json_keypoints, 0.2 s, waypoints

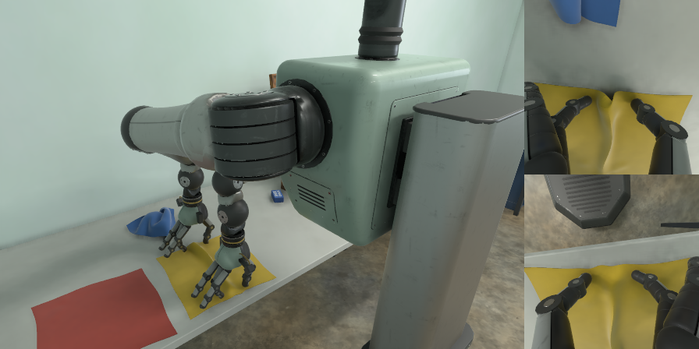R 335 94 19, 0 2 -100, 5 100 2, 58, tips 0 -39 145, 23 102 129, 0 37 147, -23 102 129. L 578 72 18, -1 1 -100, -6 -100 -1, 57, tips 0 38 145, 23 -101 130, 0 -37 147, -23 -102 129. Base. Camera -281 518 684, 70 -59 -41, -64 -77 2
{"right": {"points": [335.1, 91.4, 138.8, 332.8, 54.6, 18.1, 336.9, 132.9, 19.6], "thumb": [0.0, -38.9, 145.2], "index": [23.0, 102.2, 129.3], "middle": [0.0, 37.2, 146.6], "ring": [-23.0, 102.5, 129.1]}, "left": {"points": [578.6, 70.0, 138.3, 575.4, 33.1, 17.8, 580.2, 110.1, 18.8], "thumb": [0.0, 37.9, 144.8], "index": [23.0, -101.3, 130.4], "middle": [0.0, -37.1, 146.5], "ring": [-23.0, -102.4, 129.2]}, "base": [0.0, 0.0, 0.000]}

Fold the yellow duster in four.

{"right": {"points": [335.1, 81.9, 135.1, 332.9, 55.3, 14.2, 336.2, 115.9, 16.1], "thumb": [0.0, -30.0, 144.9], "index": [23.0, 101.7, 129.6], "middle": [0.0, 27.3, 146.7], "ring": [-23.0, 102.1, 129.3]}, "left": {"points": [577.8, 62.2, 134.3, 575.1, 34.1, 13.7, 578.7, 94.7, 14.8], "thumb": [0.0, 29.3, 144.8], "index": [23.0, -103.0, 128.8], "middle": [0.0, -28.0, 146.5], "ring": [-23.0, -102.8, 129.1]}, "base": [0.2, -0.8, 0.000]}
